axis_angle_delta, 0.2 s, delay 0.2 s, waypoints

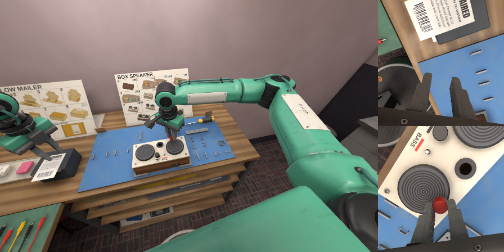R 532 -77 127, 0 -1 -100, 73 69 -1, 19. L 536 344 182, -1 0 -100, 82 -57 0, 27. Base. Camera 133 -25 574, 68 -23 -70, -32 -95 0

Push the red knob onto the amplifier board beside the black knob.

right position: -5.2 4.6 -0.4; rotation: -0.01 0.01 -1.00 17.9; gripper: 0.0
left position: 0.0 0.0 0.0; rotation: 0.98 0.16 -0.14 0.8
base: 0.0 0.0 0.0
